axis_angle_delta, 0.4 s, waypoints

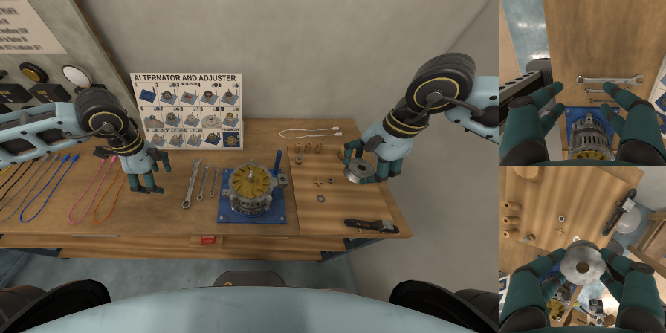R 378 -284 218, 0 0 -100, -93 -37 0, 44, tips 19 -30 130, 19 30 131, -19 30 131, -19 -30 131. L 380 258 164, 0 0 -100, 100 0 0, 55, tips 19 35 132, 19 -36 131, -19 -35 131, -19 35 131. Base. Head 0 54. Camera 126 -1 578, 58 0 -81, 0 -100 0

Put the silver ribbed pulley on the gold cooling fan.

right position: 1.5 16.5 0.1; rotation: 0.91 -0.36 -0.21 0.1; gripper: 2.9; thumb: -0.1 1.7 -0.4; index: 0.0 -3.1 -1.2; middle: 0.0 -3.0 -1.1; ring: 0.0 3.2 -1.2
left position: 0.0 0.1 0.0; rotation: -0.98 -0.19 -0.06 0.1; gripper: 5.5; thumb: 0.0 0.1 0.0; index: 0.0 0.0 0.0; middle: 0.0 0.0 0.0; ring: 0.0 0.0 0.0
base: 0.0 0.0 0.0
head: -0.1 0.0
